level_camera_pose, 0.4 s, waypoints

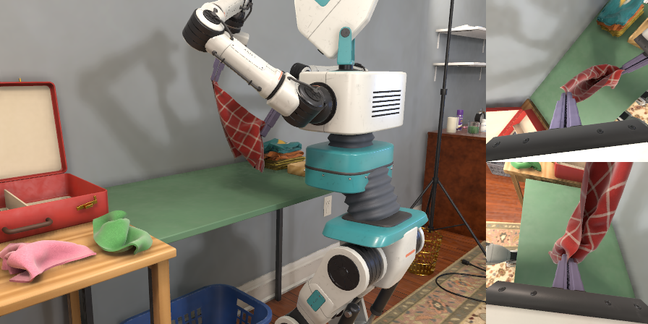R 73 212 1544, -53 83 -15, -50 -16 85, 2. L -93 11 1453, -32 89 34, 95 31 8, 2. Base. Camera 421, 0 20 98, 100 0 0
R518553636447583485450484585002 L477503613468589534595531508002 B500500500

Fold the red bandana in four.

R522556636450585484448486584000 L481513609473591530595529496000
